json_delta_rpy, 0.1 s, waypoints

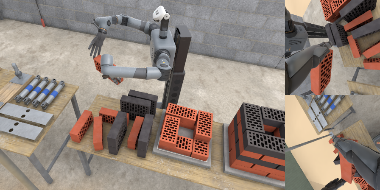R 575 153 638, 12 99 -3, 32 -7 -94, 26, tips 58 103 74, 33 142 97, 6 149 106, -23 153 85. L 493 371 536, 57 -34 -74, 82 28 50, 28, tips 58 -103 74, 33 -142 96, 6 -153 101, -22 -144 97. Base. Camera 371 1419 1455, -9 -69 -72, -100 8 5

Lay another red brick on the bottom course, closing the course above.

{"right": {"position": {"x": -13.0, "y": 13.5, "z": 11.1}, "rotation": {"roll": 5.3, "pitch": 4.6, "yaw": -1.0}, "thumb": {"thumb_x": 0.1, "thumb_y": 0.0, "thumb_z": 0.0}, "index": {"index_x": -0.1, "index_y": 0.1, "index_z": -0.1}, "middle": {"middle_x": 0.0, "middle_y": 3.6, "middle_z": -4.5}, "ring": {"ring_x": 4.1, "ring_y": -34.0, "ring_z": 32.9}}, "left": {"position": {"x": 6.1, "y": -8.8, "z": 7.7}, "rotation": {"roll": -2.0, "pitch": 0.1, "yaw": 5.8}, "thumb": {"thumb_x": 0.4, "thumb_y": 0.3, "thumb_z": -0.7}, "index": {"index_x": -0.1, "index_y": 0.5, "index_z": 0.2}, "middle": {"middle_x": 0.0, "middle_y": 0.1, "middle_z": 0.5}, "ring": {"ring_x": 2.9, "ring_y": 22.2, "ring_z": 18.3}}, "base": {"forward": 0.0, "left": 0.0, "turn_left": -1.3}}
